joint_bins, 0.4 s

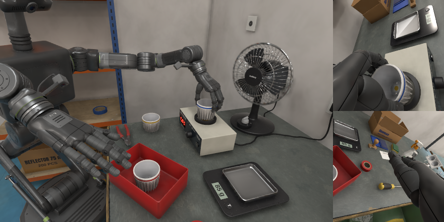R joints 104 51 -81 106 -118 67 -131, 595 -185 215, 20 4 -98, 96 19 20, 28, tips 55 104 74, 26 141 101, 4 153 102, -17 142 101, -40 122 85. L joints 90 45 -62 66 75 -69 -2, 683 326 160, 2 0 -100, -95 32 -2, 73, tips 15 -3 125, 21 -89 125, 3 -92 125, -13 -88 122, -27 -84 111. Torso joints 186. Camera 889 -369 512, -44 77 -47, 87 50 1

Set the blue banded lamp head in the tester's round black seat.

128 128 128 128 128 128 128 75 128 128 128 129 128 128 128 128 128 128 128 128 128 128 128 123 129 128 130 127 132 129 154 128 128 128 128 128 128 128 128 128 128 128 128 128 128 128 128
